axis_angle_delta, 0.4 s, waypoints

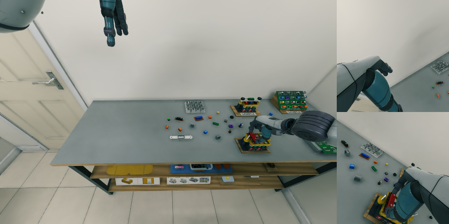R 555 -470 107, 1 1 -100, 100 0 1, 26, tips 22 27 153, 22 90 154, 9 56 78. L 655 159 553, 0 0 -100, -100 0 0, 119, tips 21 14 152, 30 -130 154, 6 -130 154. Base. Camera 187 -1 647, 72 -1 -70, -2 -100 0

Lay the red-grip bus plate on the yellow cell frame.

right position: 0.0 0.1 -1.1; rotation: 0.06 0.02 1.00 0.5; gripper: 2.7; thumb: 0.0 -0.1 0.0; index: 0.0 0.1 0.0; middle: 0.0 0.0 0.0
left position: 0.0 0.0 0.0
base: 0.0 0.0 0.0
